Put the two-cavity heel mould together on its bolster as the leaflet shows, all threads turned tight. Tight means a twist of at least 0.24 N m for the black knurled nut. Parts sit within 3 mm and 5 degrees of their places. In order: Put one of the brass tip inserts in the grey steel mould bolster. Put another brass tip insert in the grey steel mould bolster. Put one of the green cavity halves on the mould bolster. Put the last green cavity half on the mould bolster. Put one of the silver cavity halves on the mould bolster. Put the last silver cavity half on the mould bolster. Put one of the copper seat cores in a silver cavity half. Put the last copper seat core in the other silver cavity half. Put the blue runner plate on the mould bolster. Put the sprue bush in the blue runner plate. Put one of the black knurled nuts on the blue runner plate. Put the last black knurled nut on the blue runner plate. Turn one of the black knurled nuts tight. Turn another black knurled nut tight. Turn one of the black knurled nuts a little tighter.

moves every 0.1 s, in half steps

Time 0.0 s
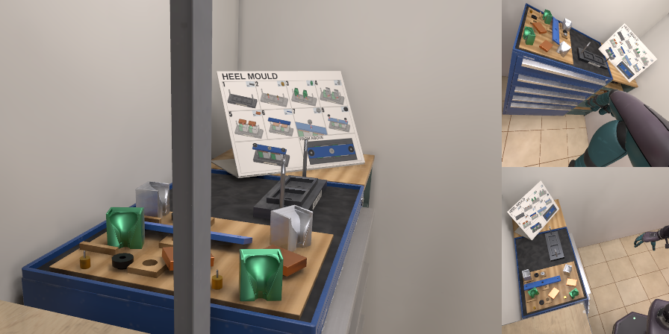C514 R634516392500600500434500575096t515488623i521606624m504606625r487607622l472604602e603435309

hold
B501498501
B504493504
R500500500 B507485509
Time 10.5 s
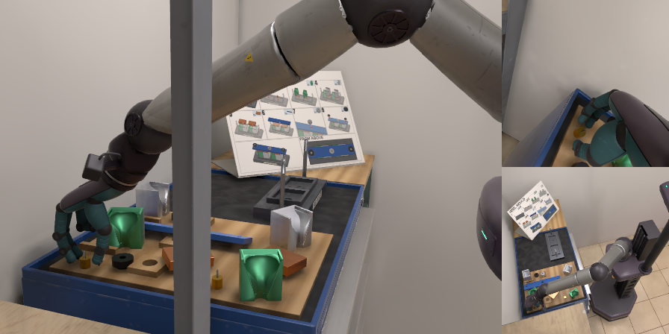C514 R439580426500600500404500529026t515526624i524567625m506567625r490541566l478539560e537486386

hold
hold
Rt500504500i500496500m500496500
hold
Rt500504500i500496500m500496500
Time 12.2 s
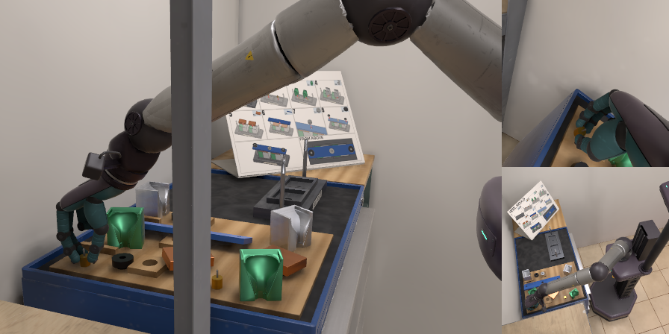C514 R439578426500600500404500529008t515535624i524558626m506557625r490540562l479539556e537485386

R522422522r500500497l500500498
R540408543i499494498r500500497l500500498
R564418568500502500500t501509497l500500498
R580440589500504500500m500496498r500501497l500501498e539422544
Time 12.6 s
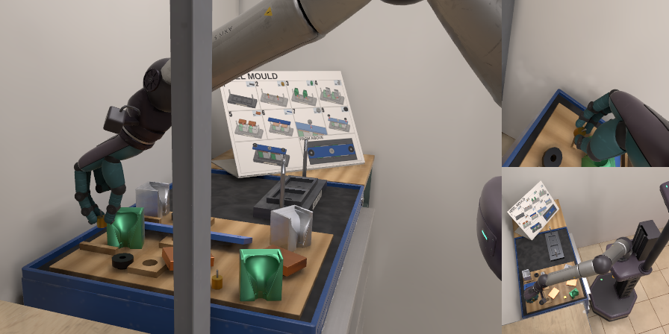C514 R446564434500600500405500530008t515535624i524558626m506557625r490540559l479539553e542475389

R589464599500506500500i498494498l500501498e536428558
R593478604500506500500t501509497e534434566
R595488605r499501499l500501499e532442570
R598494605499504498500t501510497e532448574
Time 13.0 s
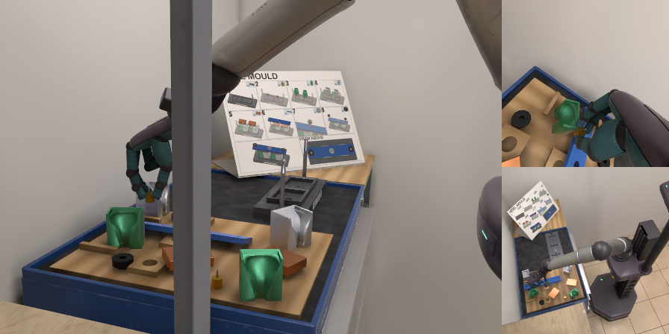C514 R460560450499600500406499533008t515535624i524558626m506557625r490541557l479540552e548462400

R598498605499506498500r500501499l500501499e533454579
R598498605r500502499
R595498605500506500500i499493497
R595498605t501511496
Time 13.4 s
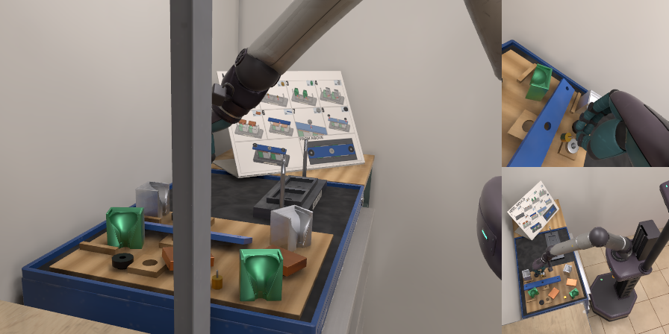C514 R478560470500600500407500536000t516542622i523553624m506554623r490543556l478541551e554454414

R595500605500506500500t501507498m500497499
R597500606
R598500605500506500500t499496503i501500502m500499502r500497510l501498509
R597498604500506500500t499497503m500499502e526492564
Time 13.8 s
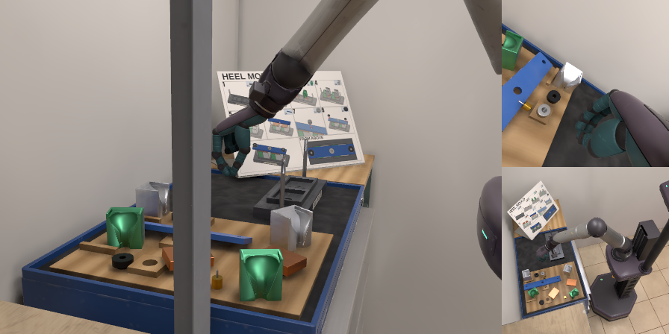C514 R494560489500600500408500539000t515541623i524554625m506553624r490541561l479540555e559451426

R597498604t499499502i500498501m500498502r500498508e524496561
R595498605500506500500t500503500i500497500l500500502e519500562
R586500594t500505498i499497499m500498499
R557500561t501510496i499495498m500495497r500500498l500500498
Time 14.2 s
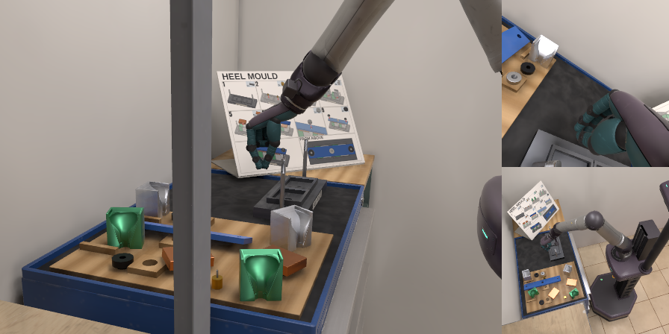C514 R510560507499600500409500542000t515542624i524551625m506551625r490540566l479539559e563451436

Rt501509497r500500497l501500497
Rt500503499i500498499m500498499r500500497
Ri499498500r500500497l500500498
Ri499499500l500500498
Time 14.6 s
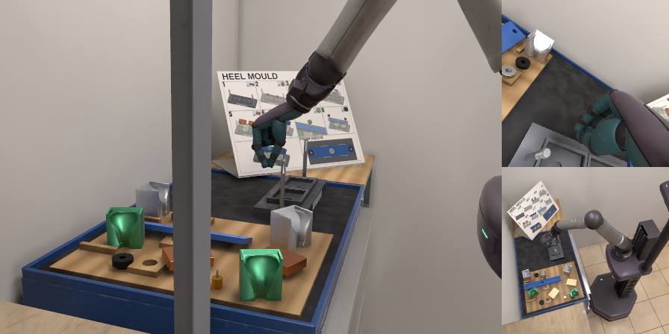C514 R511560508500600500409500542000t515542624i524551625m507551625r490540562l479539557e563451439

Rt500498501i501506502m499496497
Rt499481504i500524504m498489485
Rt499467503i496542502m498487467r500500502l500500501
Rt498460500i492543497m500495458r500501504l500500502
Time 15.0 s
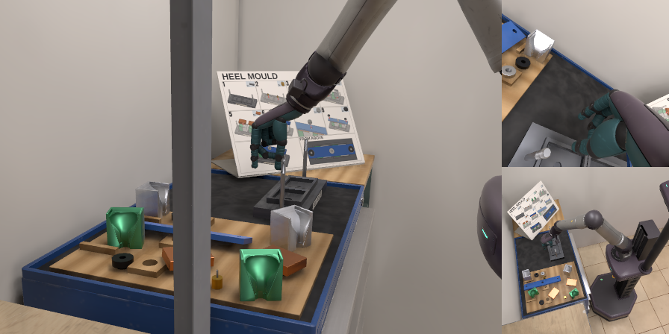C514 R511560508500600500409500542027t514518628i522584629m504537599r490540562l479539556e563451439

Rt501465496i493529495m501504468l500499503
Rt501476496i495515496r500500502
Rm501503495r500500502l500500502
hold
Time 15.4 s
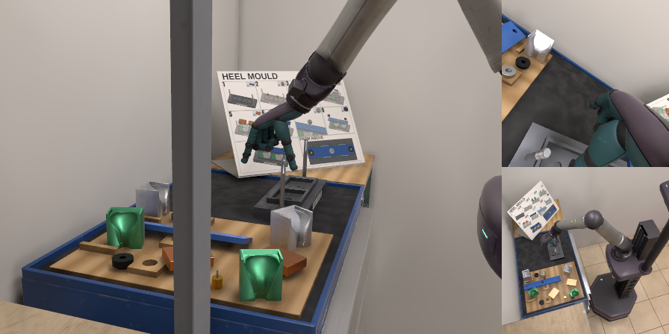C514 R511560508500600500409500542070t515489623i516604624m506543575r490540566l478539559e563451438

R501498497t500507501i499495501
R488498482506498498500t500511501i499488501
R471498459513498494500t500515501i500488501
R447498430524496489500t500512500
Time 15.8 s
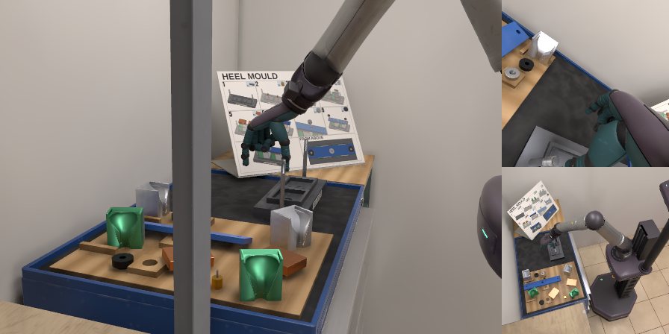C514 R508560505502600504409500541050t515502625i515591626m506543575r490541566l478539559e563450436

R431498409533496485500t500512500i500492499
R424500399535496484500t500513500i500491499e470504393
R424500399535496484500t500512500i500490500e455524369
R425506401535494484500t500510500i500488500e436554338
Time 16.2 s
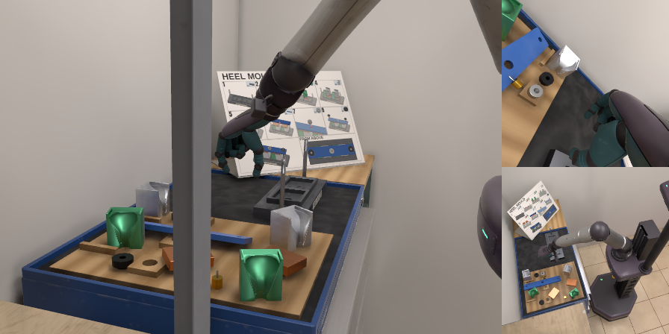C514 R496561488511596524408501539030t515516625i515580626m506543575r490541566l478539559e559451419

R422512400536494486500t500509500i500488500
R422520396539494486500t500508500i500489500
R420532397539494486500t500502500i500495500
R427544404536494489500t500503500i500496500e465684312
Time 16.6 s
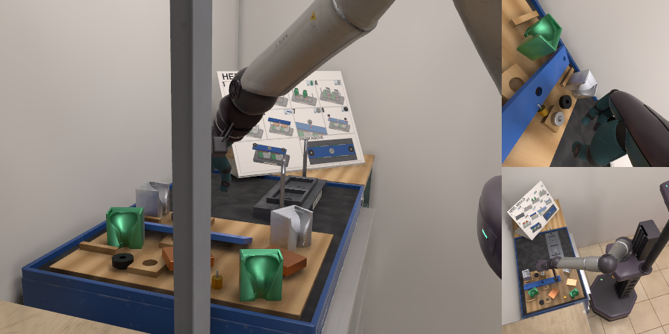C514 R482565471518587545407500536017t515524625i515569626m506543575r490541566l478539559e547471383

R448552429525496491500t500502499i500496499m500500499e481654376
R470552458516498495500t501507498i501492498m500500498r500500498l501500499
R489536483t500502499i500497499m500500499r500499500l501500500
Rt500505499i500495499m500500499r500500499l500500499
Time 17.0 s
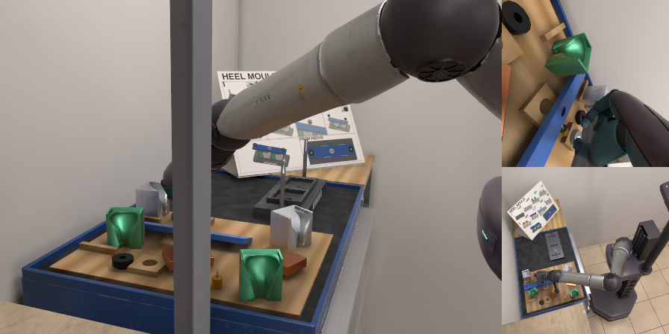C514 R477572464520582554406500535009t515529623i516563624m506543573r490540565l479539559e544493367

Rt501508498i501493498m500500497r500500497l500500497
Rt501509498i501491498
Rt500495502i499507502m500500502r500500502l500500502
R504502502m500500502r500500502l500500503
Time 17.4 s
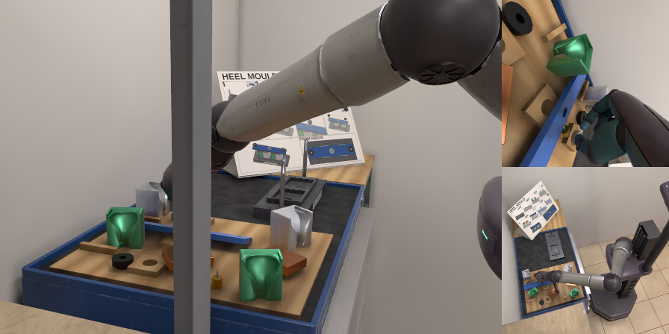C514 R477573464520582554406500535005t516532623i516561624m507543572r490540565l479539558e544493366

R504518502t499492502m500500502r500500502l500500502
R504534502500498500500m500500501r500500501l500500501
R504542502
R504538502
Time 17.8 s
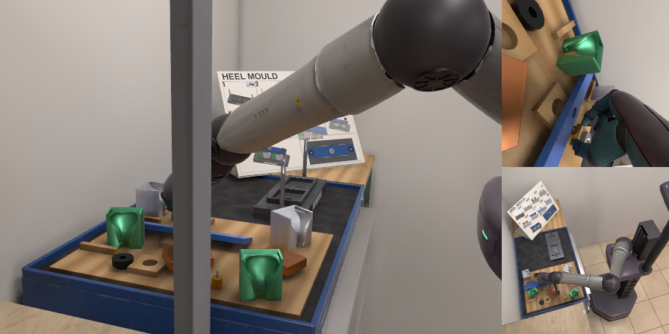C514 R477578464520582554406500534013t515527624i515566626m507543574r490540566l478539560e543495367

R504524502
hold
hold
hold
Rt500505500i500495500
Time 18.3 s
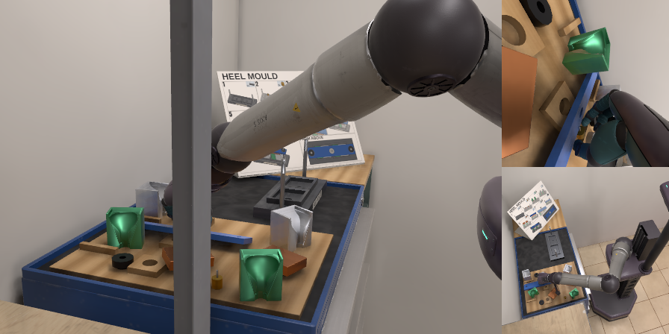C514 R477581464520582554406500534013t515527624i515566626m507543574r490540566l478539560e542496368

hold
Ri501494500
Rt501504500i501494500
Rt501504500i501494500
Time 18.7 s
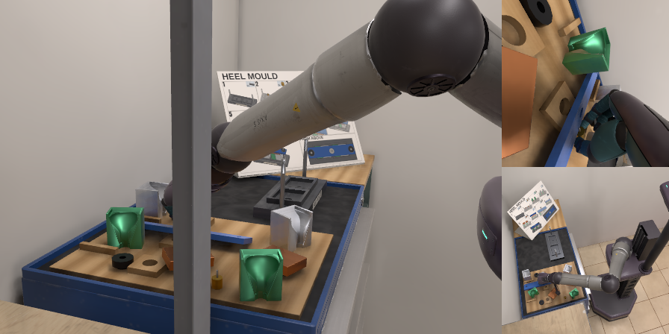C514 R477581464520582554406500534006t514531624i516560626m507543574r490540566l478539560e542496368

Rt501502500i500499499
Rt501504499i500495498r500500499
Rt501508498i501491497m500500497r500500497l501501498
R503496501t502511496i502488496
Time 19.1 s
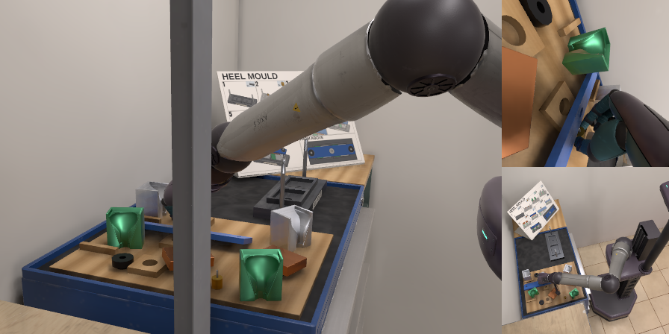C514 R477581464520582554406500534004t514532624i516559625m507543574r490540566l478539560e542496368

R503486501m500500497r500500497l501500497
R503474501t501510497i501490497m500500497r500500497l501500498
R501464502t501506499i501494499m500500497l500500498
R503464501i500498500m500500497r500500497l500500498e508484497
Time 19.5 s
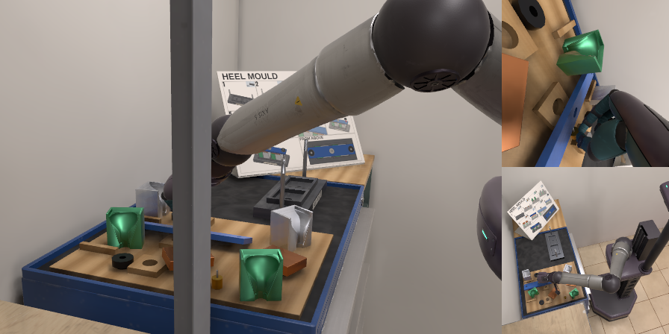C514 R477577464519582554406500534000t515539622i517552624m507544569r490540561l479540556e543495367

Ri500499500m500500497l500500498e504488499
Rt500503500i500496499m500500497r500501498l500500498
Rt500501501i500499501m499500507r500500506l500499505
hold
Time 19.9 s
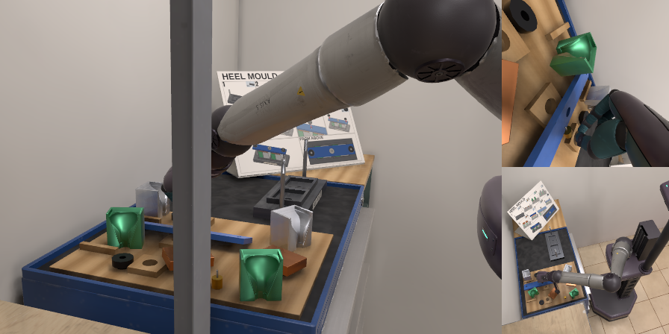C514 R477574464519582554406500534000t515539623i517551624m507544566r491541559l479540554e544493367

Rt500503501i500499501m500500507
Rt500504500
R504496502497500502500t500491500i499510500
R506488506486500504500t500487500i499512500
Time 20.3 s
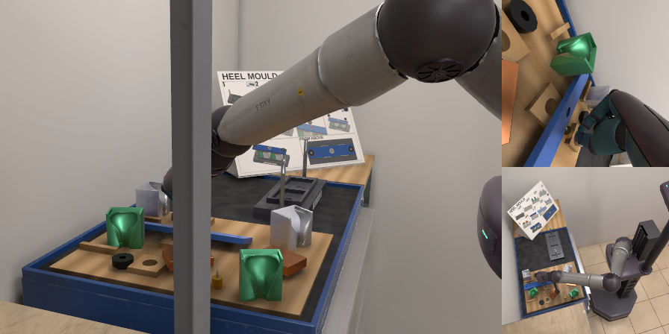C514 R477574464519582554406500534000t515538625i516553626m506543574r491540566l479539560e544492367

R507484510473498510500i499513500
R510486515461498514500t500494500i499508500
R510492515458496516500
R508496512461496514500
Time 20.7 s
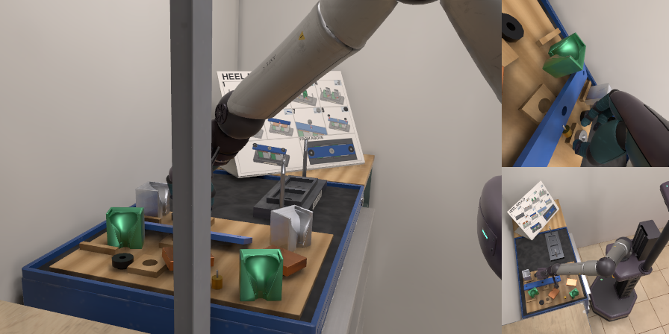C514 R478574465514592537406501533013t515527625i515566626m506543575r491540566l479539560e545472387

R503496508470496513500
R502498503
hold
hold
